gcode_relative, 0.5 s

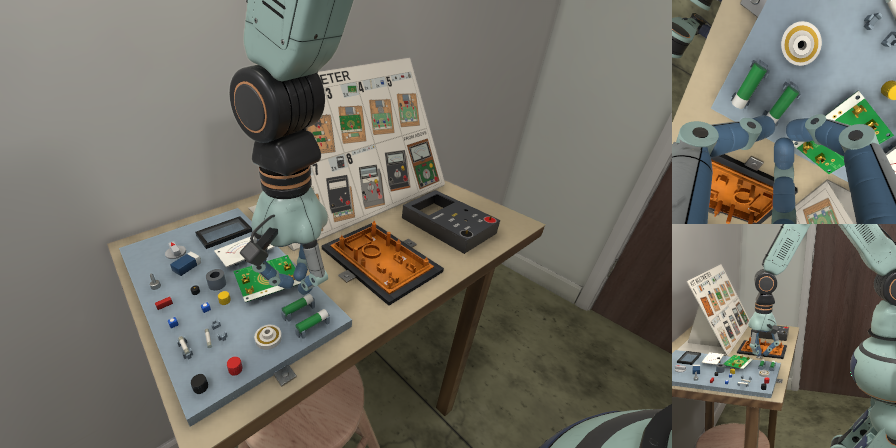R 394 122 52, 0 0 -100, 98 21 0, 10, tips 0 -17 143, 10 6 141, -9 6 141. Camera 33 255 399, 73 -40 -55, -49 -87 -1

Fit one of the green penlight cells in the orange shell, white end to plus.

G91 G1 X0.4 Y4.4 Z-11.8 A-0.2 B0.1 C-3.5 S33.0
M100 (thumb) 0.0 -18.2 9.3
M100 (index) 25.6 14.5 14.7
M100 (middle) -25.6 14.5 14.6
